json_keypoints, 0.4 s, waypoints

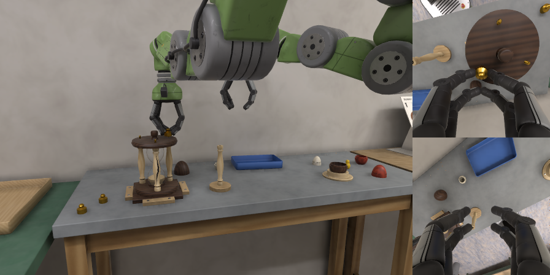R 543 -194 262, 0 0 -100, -80 -60 0, 37, tips 18 -27 147, 18 26 147, -18 26 147, -18 -26 147. L 627 30 189, 0 0 -100, 60 80 0, 18, tips 18 17 146, 18 -17 146, -18 -6 143, -18 7 143. Base. Camera -131 440 334, 79 -58 -20, -60 -80 -1
{"right": {"points": [542.4, -194.9, 381.6, 565.3, -177.6, 261.7, 520.0, -211.4, 261.5], "thumb": [18.4, -26.5, 146.7], "index": [18.4, 26.0, 146.7], "middle": [-18.4, 26.0, 146.7], "ring": [-18.4, -26.0, 146.7]}, "left": {"points": [626.9, 29.9, 308.8, 637.9, 44.8, 188.7, 615.4, 14.5, 188.8], "thumb": [18.2, 16.9, 146.4], "index": [18.4, -16.9, 146.4], "middle": [-18.4, -6.4, 142.7], "ring": [-18.4, 6.5, 142.7]}, "base": [0.0, 0.0, 0.000]}

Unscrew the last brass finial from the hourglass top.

{"right": {"points": [542.5, -194.2, 381.8, 565.5, -177.1, 261.9, 519.7, -211.0, 261.8], "thumb": [18.4, -26.7, 146.7], "index": [18.4, 26.3, 146.8], "middle": [-18.4, 26.3, 146.8], "ring": [-18.4, -26.3, 146.8]}, "left": {"points": [629.7, 35.3, 309.1, 635.5, 53.4, 189.0, 623.5, 16.6, 189.1], "thumb": [18.2, 17.9, 146.4], "index": [18.4, -18.2, 146.4], "middle": [-18.4, -7.5, 142.7], "ring": [-18.4, 7.6, 142.7]}, "base": [-0.3, 0.4, 0.000]}
